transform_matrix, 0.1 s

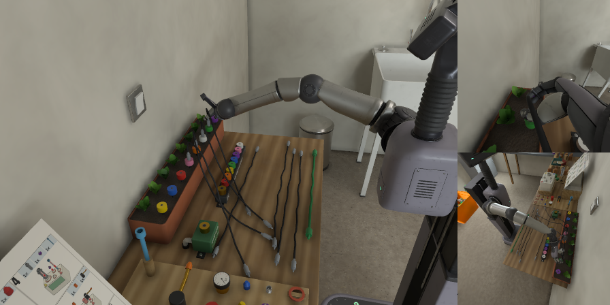R 729 -363 161, 74 -17 -65, -22 -98 0, 22, tips 12 22 105, 20 56 105, 6 57 105, -8 34 56. Base. Camera 325 809 808, 22 -80 -56, -97 -24 -5
matrix: 0.632 -0.220 0.743 0.729 -0.145 -0.975 -0.166 -0.363 0.761 -0.002 -0.649 0.161; gripper: 0.022; thumb: 0.012 0.022 0.105; index: 0.020 0.056 0.105; middle: 0.006 0.057 0.105; ring: -0.008 0.034 0.056
base: 0.000 0.000 0.000

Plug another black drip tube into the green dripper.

matrix: 0.661 -0.239 0.711 0.727 -0.161 -0.971 -0.177 -0.362 0.733 0.002 -0.680 0.159; index: 0.020 0.057 0.106; middle: 0.005 0.056 0.105
